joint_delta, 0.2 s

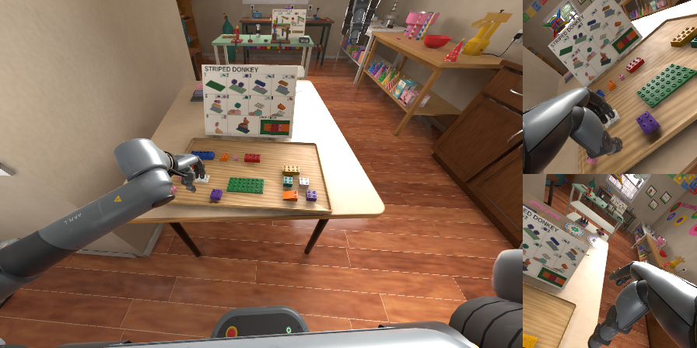R joints 109 65 -66 62 -102 95 -145, 644 -242 1152, 0 0 -100, 95 -30 0, 96, tips 17 -13 122, 29 106 123, 6 107 125, -18 107 121. L joints 19 65 -27 138 39 -77 52, 505 189 799, 3 -1 -100, -98 17 -3, 38, tips 17 -20 124, 26 -74 125, 6 -74 125, -13 -40 67. Torso joints 469. Base. Camera 130 -4 1224, 68 -3 -73, -5 -100 0

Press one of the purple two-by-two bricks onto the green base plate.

Rt500500500 L533469458511476472522501t500500500i500500500m500500500r500500499 B500500500
